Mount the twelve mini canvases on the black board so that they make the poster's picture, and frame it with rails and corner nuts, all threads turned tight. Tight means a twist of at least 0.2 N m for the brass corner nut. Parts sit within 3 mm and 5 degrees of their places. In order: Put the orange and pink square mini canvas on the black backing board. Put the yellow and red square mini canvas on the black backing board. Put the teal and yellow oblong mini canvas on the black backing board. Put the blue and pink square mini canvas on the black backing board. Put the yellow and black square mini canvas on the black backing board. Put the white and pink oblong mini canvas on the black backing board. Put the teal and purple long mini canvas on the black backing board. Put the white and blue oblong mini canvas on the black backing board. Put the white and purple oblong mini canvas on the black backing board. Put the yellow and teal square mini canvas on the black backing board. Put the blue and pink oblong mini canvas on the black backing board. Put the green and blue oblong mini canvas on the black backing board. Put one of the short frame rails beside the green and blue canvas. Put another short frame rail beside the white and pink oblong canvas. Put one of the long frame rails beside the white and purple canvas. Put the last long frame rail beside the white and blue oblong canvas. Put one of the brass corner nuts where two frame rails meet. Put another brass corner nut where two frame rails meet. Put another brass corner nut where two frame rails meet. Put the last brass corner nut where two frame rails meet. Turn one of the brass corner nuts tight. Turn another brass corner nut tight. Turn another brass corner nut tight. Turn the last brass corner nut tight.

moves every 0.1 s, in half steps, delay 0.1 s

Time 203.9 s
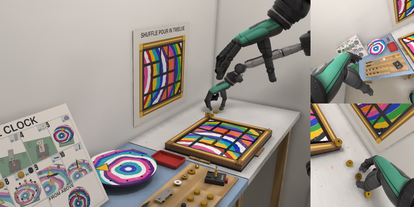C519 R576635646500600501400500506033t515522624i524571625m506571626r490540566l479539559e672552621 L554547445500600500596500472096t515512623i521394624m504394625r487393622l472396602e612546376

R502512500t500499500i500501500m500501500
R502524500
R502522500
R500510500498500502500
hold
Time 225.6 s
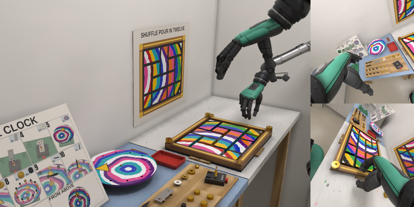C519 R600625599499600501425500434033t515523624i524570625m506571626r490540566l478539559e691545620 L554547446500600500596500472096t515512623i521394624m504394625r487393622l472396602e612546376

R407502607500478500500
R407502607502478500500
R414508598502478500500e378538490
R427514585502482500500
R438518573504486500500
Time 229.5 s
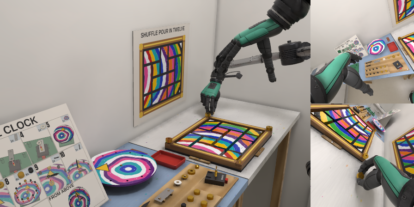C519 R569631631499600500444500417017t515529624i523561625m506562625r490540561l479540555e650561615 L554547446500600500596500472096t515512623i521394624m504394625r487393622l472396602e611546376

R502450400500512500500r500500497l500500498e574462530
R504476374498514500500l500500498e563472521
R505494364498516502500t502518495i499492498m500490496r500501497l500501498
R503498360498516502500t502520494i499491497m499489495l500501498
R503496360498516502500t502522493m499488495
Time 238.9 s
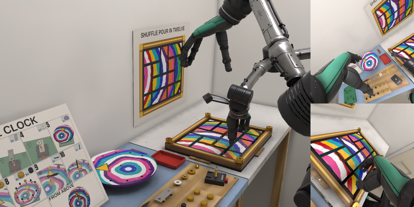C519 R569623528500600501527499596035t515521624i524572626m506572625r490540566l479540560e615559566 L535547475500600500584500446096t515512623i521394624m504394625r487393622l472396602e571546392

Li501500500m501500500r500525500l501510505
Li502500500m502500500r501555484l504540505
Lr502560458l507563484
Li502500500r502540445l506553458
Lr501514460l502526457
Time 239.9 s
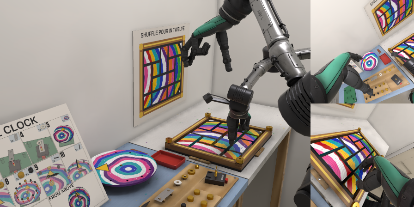C519 R569623528500600501527499596035t515521624i524572626m506572625r490540566l479540560e614558566 L536547475500600500584500446096t515512623i524395624m506394625r490460566l478461560e571546392

Re489450493
hold
Re496484496
hold
hold
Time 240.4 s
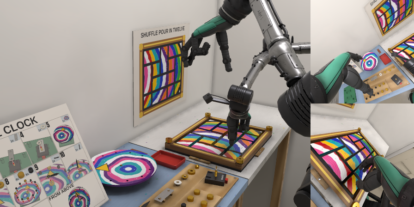C519 R569623528499600501527499596035t515521624i524572626m506572625r490540566l479540560e613550564 L536547475500600500584500446096t515512623i524395624m506394625r490460566l479461560e571546392

hold
hold
R497500538500482500500e517506537 L492526521500486500500t500495501i500509501m500506500
R494500580500462500500e532494573 L486554547500472500500t500489501i500514501m500511500
R489500619500444500500 L480576575500462502500t500489501i500514500m500512500
R487500635500436500500 L477588586500456502500t500487500i500511500m500512500e443554586
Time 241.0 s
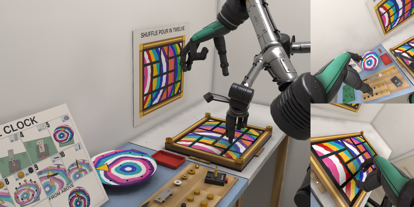C519 R568623538499600501510499600035t515521624i524572626m506572625r490540566l479540560e618549576 L534554480500600500590500457086t515505624i524406626m506402625r490460566l479461560e563554401

R489498642502432500500 L477594590500454502500t500488500i500512500m500512500e451542588
R489498640502432500500 L477596586500452502500t500487500i500513500m500512500e457528589
R489498638502432502500 L477596584502452504500t500487500i500512500m500512500e466536598
R489500640502432502500 L475596584502450504500t500488500i500505500m500512500e472534600
R489500640502432502500 L475598588500452502500t500490500i500505500m500510500e478530605
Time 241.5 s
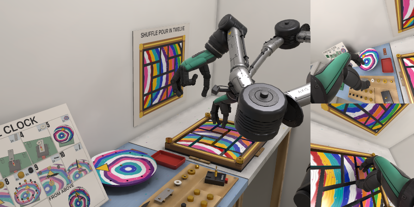C519 R565623574499600502452498588035t515521624i524572626m506572625r490540566l479540560e641538600 L527578502499600500600501496049t515486624i524424625m506420625r490460566l479461560e553563424

R489500642500432502500 L473596588500452502500t500498500i500504500m500505500e485530609
R487498641500432502500e597508542 L475596586500452502500t500498500m500503500e497538614
R487500635502436504500e576516528 L475596586500450504500t500498500m500502500e509540619
R492512606502450504500e545522516 L475598586500450504500t501488498i499505499m500507498r500499498l500499498e521534622
R493520570500468504500e520522506 L473596586500452502500t500499500i500501500m500501500r500499500l500499500
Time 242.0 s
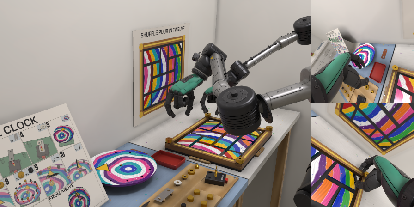C519 R562624608498600503411497546035t515521624i524572626m506572625r490540566l479540560e661539609 L521603524498600499592502538036t515479624i524428625m506428625r490460566l479461560e553571454

R495518534500486502500e506520502 L476592580502454502500t500501500i500499500m500499500r500500501
R497508512500496502500 L478586575502458502500l500500501
L483576559500468502500
L489560539500478502500
L495542518502488502500
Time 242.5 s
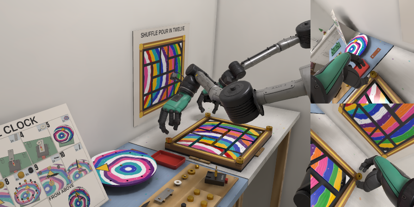C519 R561627615497600502407496537035t515521624i524572626m506572625r490540566l479540560e662542609 L515624542499600497574503567035t515478624i524428625m506428625r490460567l479461560e564573481

L498522504
hold
hold
hold
hold
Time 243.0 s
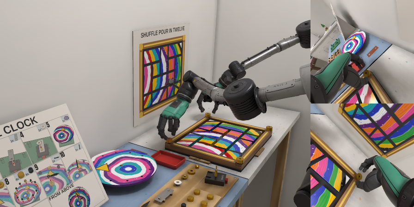C519 R561626615497600502407496537035t515521624i524572626m506572625r490540566l479540560e662542609 L515628543498600498571503570035t515478624i524428625m506428625r490460567l479461560e565574483

hold
hold
R502500500
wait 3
R502498502 L502500502
R502500502500502500500 L502504504
R502506502 L502508504
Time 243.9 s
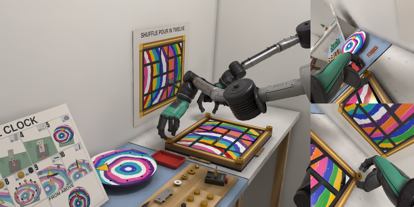C519 R562627615497600502407496537035t515521624i524572626m506572625r490540566l479540560e662542609 L515629543498600498571503570035t515478624i524428625m506428625r490460567l479461560e565574483

R502514500 L500514500
R502518500 L500518498
R500518498 L500518500
R500510500 L500510502502500500500
R500504500 L500504500
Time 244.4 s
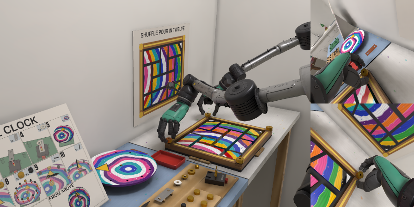C519 R562630615497600502408496538035t515521624i524572626m506572625r490540566l479540560e661544609 L515633544498600498571503570035t515478624i524428625m506428625r490460567l479461560e566575484

L500500498
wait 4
L502498500
hold
hold
hold
Rt500505500i500493500m500495500 Lt500495500i500505500m500504500
R498500498502502500500
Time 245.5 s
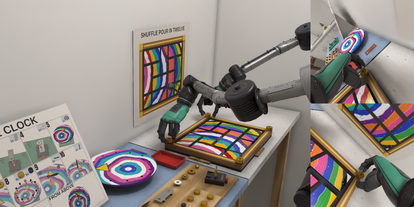C519 R562631615497600502408496538035t515521624i524572626m506572625r490540566l479540560e661544609 L515633544498600499571502570035t515478624i524428625m506428625r490460567l479461560e566575484

Rt500505500i500493500m500495500 L502498500500498500500m500504500
Rt500505500i500493500m500495500 Lt500496500i500505500m500505500
Rt500505500i500493500m500495500 Lt500497500
Ri500498499m500495500 Lt500497500i500505500m500505500
Rt500500499i499497499m500499500 Lt500496500i500501500m500499500
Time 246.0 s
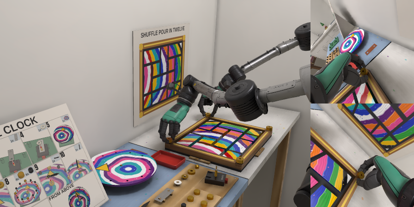C519 R562631615497600503408496539020t515529625i524562627m506564626r490540566l479540560e661544609 L515633544498600498571502571022t515472624i524435625m506434625r490460567l479461560e566575484

Rt500505498i499494498m500498498l500500499
Rt501509497i499492498m500496497r500500497l500500498 Lt499500500i500502500m500502500
R502500500500506500500t501512497i499491497m500494497 L500500502500508500500t500497499i499505499m500506499r500500498l500500499
R502498500500538500500r500500497l501500497 L498500500500542500500t500496499m500507498r500500497l500500497
R500498500500574500500t500510498i498492498r500500497e473514492 L500500500500580500500t501493498m500505498l501500497e457516406
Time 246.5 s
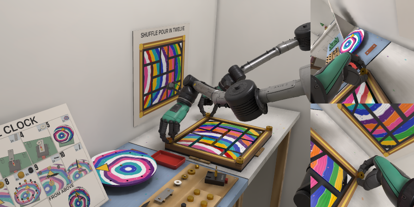C519 R562631615497600503410496542017t516530624i525561626m506564625r490540563l478540558e661545609 L515633544498600499574502567019t515470624i524437626m506435626r490460566l479461559e565576480

R498498500500596500500l501501498 L502500496500604500500r500500497
R498498500500602500500r500500497l500500498e432514473 L502500496500610500500t500492498i500503499r500500497l501499498
R500498500500604500500t502510497l500500498 L502498498502612500500t499491498i500504499m500504499l500500498
R500498500502604500500r500501497l500500498 L502498498502612500500t498490497m500504498r500500497l500500498
R500500500502604500500e418528449 L502498498502612500500r500500497l500500498e479478408
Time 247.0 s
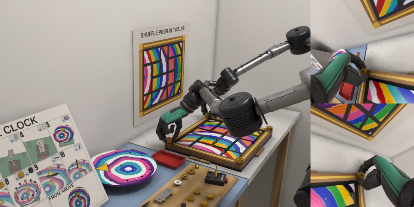C519 R561630615498600504472496596017t514530624i524560626m507564625r490540560l479540554e645550602 L515633544497600501598503482017t517469624i524438625m506436625r490460561l479460555e555576452

R500498500500602498500r500501498l500501498 L500498498502612500500t498489497i499505499m500506498l500499498
R500498500500592498500 L498498498502602500500t499490497r500499497l500499498
R500498498500580498500r500501498l500501498 L498498498502590500500e486466475
R500498498500570500500 L498498500502580498500l500499498
R500498498500556500500 L496498500502578498500r499499499
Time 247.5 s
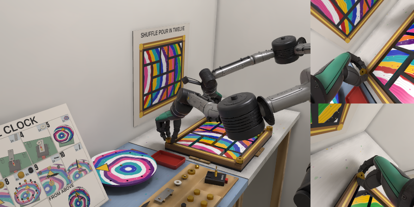C519 R562630615501600504551496586017t515530624i524560626m507564625r490541557l478541552e628558587 L515633544499600502548503412017t515469624i524439625m506436625r490459557l478459552e552569442

R500498498500544500500m499494498r500502499 L496498500502576500500
R500498498500532500500 L496498500502580500500
R500498498500518500500 L496498502502586500500r500499499
L496498502502592500500
L498498502502582500500
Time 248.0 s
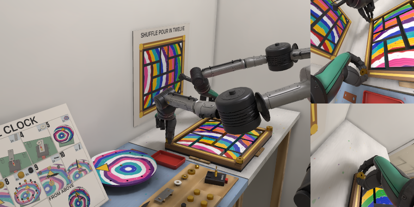C519 R562630615502600503575496566017t516530624i524561626m506564625r490543556l478541551e621561578 L515633544501600503479503402017t517470624i524439625m506437625r490458556l478458551e553570454

L498498504502566498500
L500498504502540498500t497489497m500504499r500499500
hold
hold
hold
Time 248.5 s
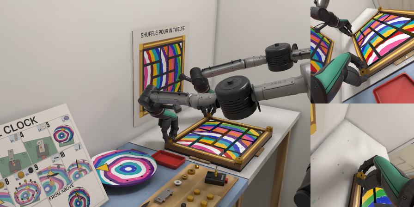C519 R562630615502600503575496566017t516530624i524561626m506564625r490543556l478541551e621561578 L515633544502600504443504418017t517470624i524439625m506437625r490457556l478458551e555568468

R498498498500494500500t500505499i499496499m500497499 L502496502500496500500t498494498i500502499m500502499
R500498498500488500500t500501500i500499500m500499500 L500496502500486500500t500499500i500501500m500501500
R500496500500462500500t500499500i500501500m500501500e532478551 L500496502500462500500t500501500i500499500m500499500
R500496498498436500500t500499500i500501500m500502500 L500496502498438500500t500501500i500498500m500498500e485508413
R502496498498422500500t500498500i500502500m500502500 L502496500500426498500t500501500i500497500m500497500
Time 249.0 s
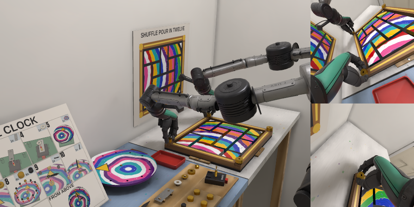C519 R562630615502600504562495578020t516529624i525562627m506565625r490543556l478541551e627557586 L515632544501600503458503409020t517472625i524438626m506436626r490457556l478458551e553570457

R502500498500418500500t500497500i500502500m500503500 L502498498500422498500t500502500i500497500m500497500
R502500500500416500500t499495500i499507499m500504500r500499502l500499502 L502500498502420500500t500504500i499493500m500495500r500501502l500501502
R502500498498416500500t499496500m500503500r500498506l501497503e564470553 L502500500502420500500t499503500i500495500r500500504l501503503
R502500498498418500500t499499500i499504499r500498504l501498505 L504500502502422498500t499501500r500501504l501502505
R502498500500420500500r500497505 L504498502500422498500r500503504l500501503
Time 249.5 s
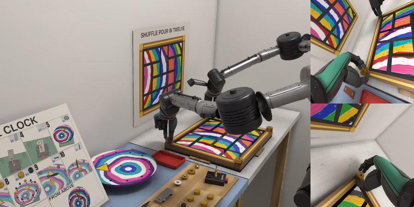C519 R562630615500600505495495600030t516524624i524570626m506569625r490542559l478539553e643550601 L515632544499600503525503403030t516476624i524431626m506431626r490458559l478460553e551568442

R502498502500418502500r500498504e563480535 L502498500500420498500r500503504l500500502
R502500502498408502500l500500502 L500500500500410500500t499500500r500502504l500500502
R502500500498398500500 L500500502500402500500r500500502
R504500502500404500500m501500500r500500502l500500502e557484520 L500500502498406502500r500500502
R502498502500416502500t500499500e531470510 L498500502498416500500l501500502
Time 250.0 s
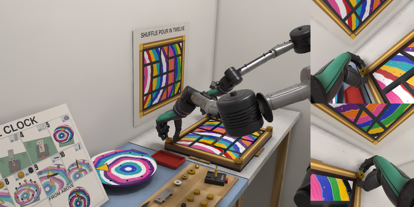C519 R562630615498600504424496565029t515525624i523569625m506570625r490539564l479539557e659546608 L515632544498600503585503447030t515476624i524431626m506430626r490461564l478461557e553572447

R502500502498424502500r500501501l500500502 L498500500498424500500r500500502
R500498502498434502500r500501501 L498502498498434500500r500499501
R498496506500446502500 L500502498498446500500l500500501
R498496506500454502500e508516503 L500502498498454500500
R498496504500456500500e520548506 L502500500498456500500
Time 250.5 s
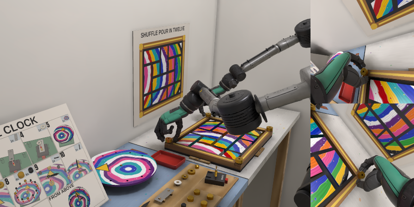C519 R562631615497600502401497511030t515524624i523569625m507570625r491540566l478539559e661542609 L515632544497600502600503502030t515476624i524431626m506430626r490460566l479461559e556575461

R502500504500456500500 L500500500498456498500
R500498502500450500500e512568497 L500498500498452498500
R500500502500436500500e497578488 L500500500498440500500
R500500500500424500500e476580478 L500500500498430500500
R500500502500422502500 L500500500498426500500
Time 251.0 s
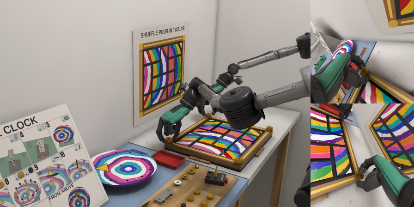C519 R562630615497600500407497464030t515524624i523569625m507570625r491540566l478539560e662559607 L515632544498600500588502547030t515476624i524431626m506430626r490460566l479461559e562575476

R500500502500428502500 L498500500498432500500
R498498500500444500500 L500500500498448500500
R500498498500470500500 L502500498500472500500
L502498498
hold
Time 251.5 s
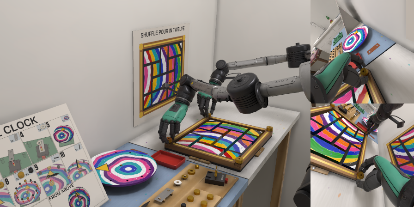C519 R562630615497600498433496426030t515524624i523569625m507570625r491540566l478539560e651564602 L515633544499600498560502580030t515476624i524431626m506430626r490460566l479461559e569571490

hold
R498500500t500504500i500496500m500495500 L500500502t500495500i500505500m500505500
R498500502502498500500i500495500 Li500506500m500506500e498490506
R498500502t500504500i500495500m500495500 L498500502500498500500t500495500i500506500
R500500500t500504500i500495500m500495500 Lt500495500i500506500m500506500
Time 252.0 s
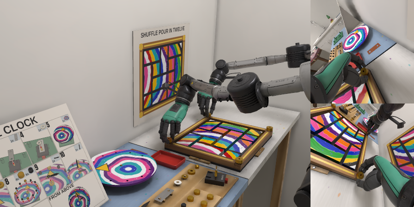C519 R562630615497600499433497426023t515527624i523566625m507565625r491540566l478539560e650564602 L515633544499600498560502580022t515472625i524435626m506435626r490460566l479461559e569570491

Ri500495500m500495500 L502500500500500500500t500500499i499500500m500506500
R500500500500506500500t500499500i500495500m500494500 L500500500500506500500t500497499i499503499m500503499
R500500500500532498500t500503499i500499499m499498499 L500500500500530500500t501492497i499505498m500504497r500500498l500500498
R502502500500560500500t501509498i499498499m499497498r499500498l501500498 L502500500500558500500t501487497i499507498m500505497r500500497l501500497
R504500500500574502500t501514496i499497498m499496497r500500497e574478534 L502498498500572500500t501488497i499506498
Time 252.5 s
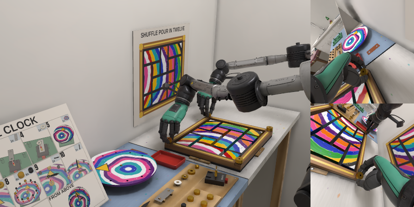C519 R562630615498600499423498436020t515527624i524562626m506562626r491540566l478539560e657563605 L515633544498600498570502572019t515471624i524437625m506437626r490460565l479461558e565573483

R502498498500572502500t502512497i499495498l501501497 L502498498500570500500r500500497l501499497
R500498498500568500500r500500497 L502500498500564500500r500500497
R500498498500562500500t502509498m500494498r500500497l501500497 L502500498502560500500t500489497l500500498e471498432
R500498498500560502500l500500498e513460509 L502498498502558500500r500500497l500500498
R500498496498560502500r500500497l500500498 L502498498500558500500
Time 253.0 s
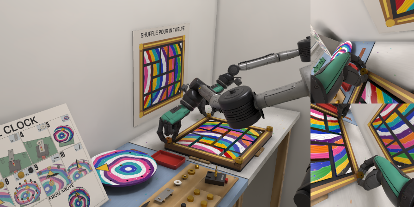C519 R562631615498600502400498491018t515529624i524563625m506562625r490540561l479540555e666555609 L515633544497600500598503521018t516470624i524437625m506437626r490460561l479460555e556574464

R500498496498560502500m500495498r500500497l500500498 L500498500500556500500t499490497i499507498r500499497l500499498
R500498496500558500500e496492500 L500498500500556500500
R500498496500562500500r500501498l500501498 L502498498502558500500
R498498496500578500500 L502498498502574498500m500506497r499499498l500499499
R498498498500596500500e457520487 L502498498502592498500
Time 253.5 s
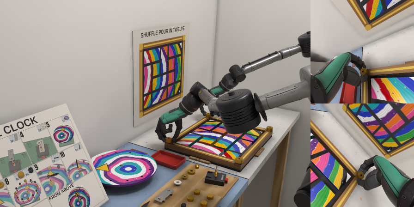C519 R562631615497600503410496543018t514530624i524562625m506563625r491540558l479540553e665554609 L515633544497600501595503470018t515470624i524437625m506436626r491459558l479459552e553572450

R496498498500602500500t503509498i499495499m500494497r499501499l500501499 L500498498502596500500
R496498498502596500500 L500500498502590500500e489472465
R498498498502590500500 L500498500502586498500t501490498r500498499l500500499
R498498498500586500500i499496499r500501499e427514464 L500498500500580498500
R498498498500582498500 L500498500502576500500
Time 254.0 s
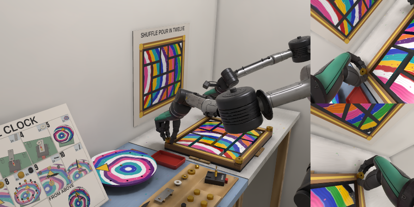C519 R562631615498600505471495596018t514529624i524562625m506563625r490541557l478541552e649558603 L515633544499600503544503410018t514470624i524438625m506436625r490458556l478459551e551566442

R496498500500580498500 L498498500502576500500
R496498500500584498500 L498498500502580500500
R496498500498590500500t504511497r500501499 L498498502502586500500
R498498500498586500500 L500498502502584500500
R500498500498574500500 L500498504502572500500t501489497i499504499
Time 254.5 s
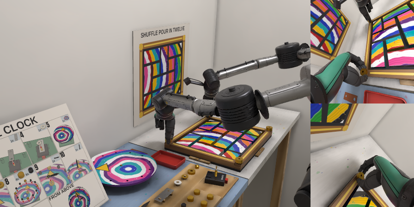C519 R562630615500600504543496590018t514529624i523561625m506563625r490542556l478541551e632563589 L514633544501600503476503403018t515471624i524438625m506437625r490457556l478459551e553569455

R500498498500554498500 L502496504500552500500
R502498498500530498500 L502496502500528502500
hold
Li500504499m500503499
hold
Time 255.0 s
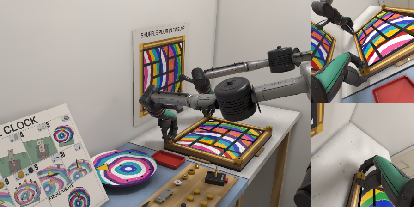C519 R562630615502600504569496572018t514530624i523562625m506564625r490543556l478541551e625564581 L515633544502600504448504415018t516472625i523438625m506438625r490457556l478459551e554568465

Rt502505499i500498500m500496499 L502498502500498500500t500493498i500502499m500502499
R500498498498496500500t500501500i500499500m500499500 L502496502500494500500t500499500i499500500m500501500
R500498498498478500500t500499500i500501500m500501500e518492527 L502496502498476500500t500501500i499499500m500499500
R502498498498448498500t500498500i500502500m500501500 L500498500498446500500t500501500i500498500m500498500
R504498498498422498500t500498500i500503500m500502499 L500500498498424500500t500501500i500497500m500497500e484500402
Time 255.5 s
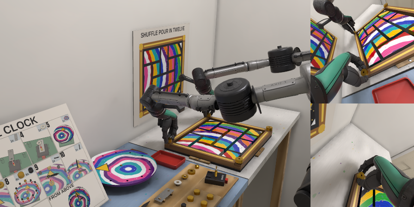C519 R561630615501600505561496579020t514528624i524562625m506566626r490543556l478541551e629563586 L515632544502600503458504409022t515475625i523438625m506438625r490457556l478459551e553569458

R506500496498414498500t500497500i500503500 L502498496500418500500t500502500i500496500m500497500
R504500496498416498500t500497500i500503500m500503500e571478562 L504498498500420500500i500496500m500496500
R502500496498420498500t500497500 L504498500502422500500i500496500r500501502l500501501
R502500498498422500500t500499500i500503500m500502500r500499502l500499502 L504502500502424500500e498490472
R504500498498422500500t501500500r500498506l500499503 L502502500500424498500m500498500r500502506l501502505
